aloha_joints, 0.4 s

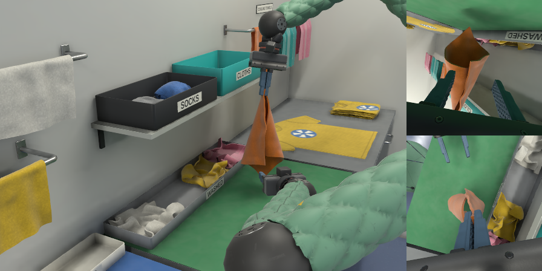R joints 132 38 -125 117 125 -57 116, 663 -75 356, 0 28 -96, 82 55 15, 3. L joints 74 61 -108 138 145 30 -79, 572 63 144, 60 -78 -18, 80 61 0, 60. Torso joints 651. Base. Camera 206 1148 684, 46 -82 -34, -88 -48 -1
[1.289, 1.057, -1.888, 2.417, 2.531, 0.525, -1.383, 0.55, 2.304, 0.663, -2.181, 2.038, 2.182, -0.996, 2.024, 0.03, 0.651, 0.000, 0.000, 0.000]

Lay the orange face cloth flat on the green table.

[1.282, 1.015, -1.901, 2.445, 2.580, 0.679, -1.423, 0.55, 2.308, 0.662, -2.194, 2.031, 2.194, -0.976, 2.305, 0.03, 0.652, 0.000, 0.000, 0.000]
